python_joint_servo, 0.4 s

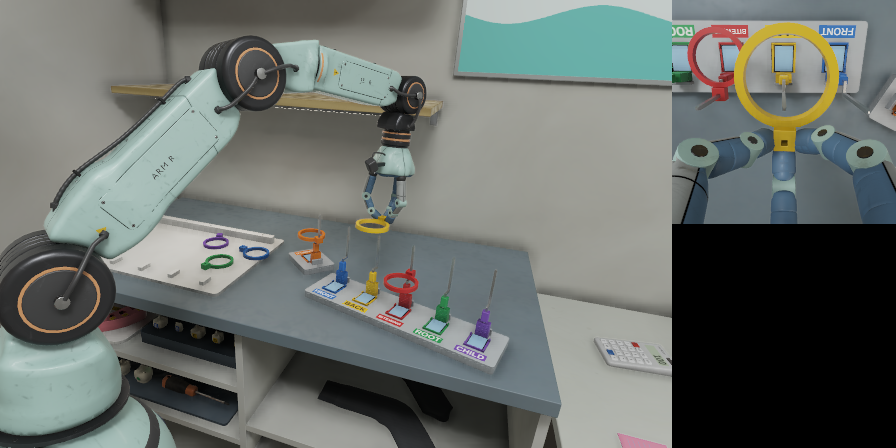R joints 33 34 59 3 84 -77, 478 -316 191, -10 2 -99, 73 69 -5, 7, tips 0 -15 146, 13 8 146, -4 2 145. Torso joints 236. Base. Camera -365 -470 487, 89 28 -35, 31 -95 4
arm.servo_j([0.580, 0.596, 1.027, 0.059, 1.474, -1.341])
arm.gripper.move(0.007)
arm.move_thumb(0.000, -0.015, 0.146)
arm.move_index(0.013, 0.008, 0.146)
arm.move_middle(-0.004, 0.002, 0.145)
torso.move(0.236)
base.move(0.000, 0.000, 0.000)

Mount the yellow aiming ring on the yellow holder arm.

arm.servo_j([0.582, 0.545, 1.126, 0.058, 1.395, -1.343])
arm.gripper.move(0.000)
arm.move_thumb(-0.001, -0.004, 0.141)
arm.move_index(0.001, -0.002, 0.138)
arm.move_middle(0.005, -0.003, 0.139)
